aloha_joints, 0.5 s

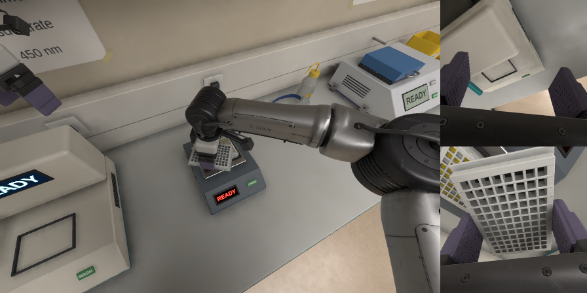R joints 102 0 -100 86 -77 81 -12, 470 114 185, 0 0 -100, -99 -10 0, 81. L joints 0 117 16 108 120 -96 23, 378 463 380, 0 0 -100, 0 -100 0, 94. Torso joints 352. Base. Camera 228 19 609, 53 15 -84, 27 -96 0
[-0.006, 2.035, 0.286, 1.881, 2.098, -1.669, 0.408, 1.00, 1.778, 0.002, -1.747, 1.508, -1.345, 1.411, -0.203, 0.86, 0.352, 0.000, 0.000, 0.000]

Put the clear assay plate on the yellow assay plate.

[-0.006, 2.034, 0.286, 1.881, 2.098, -1.669, 0.407, 1.00, 1.752, -0.001, -1.766, 1.503, -1.373, 1.389, -0.216, 0.75, 0.352, 0.000, 0.000, 0.000]
